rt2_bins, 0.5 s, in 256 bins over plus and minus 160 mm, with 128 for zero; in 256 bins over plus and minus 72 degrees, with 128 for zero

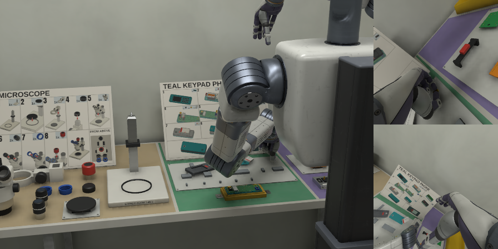R 543 29 1251, 0 0 -100, 100 0 0, 96, tips 15 -12 123, 21 106 124, 4 106 125, -13 107 122, -28 104 102. L 602 -50 779, 0 0 -100, -94 33 0, 0, tips 18 -37 106, 19 -56 107, 6 -44 68, -10 -41 60, -21 -41 55. Base. Camera -1024 553 1530, 93 -16 -33, -17 -99 -1

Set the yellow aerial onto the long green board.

0 128 128 128 128 128 128 0 128 128 128 128 128 128 128 128 128 128 128 128 128 128 128 105 142 147 127 128 112 255 128 127 128 128 128 128 128 128 128 128 128 128 128 128 128 128 128 128
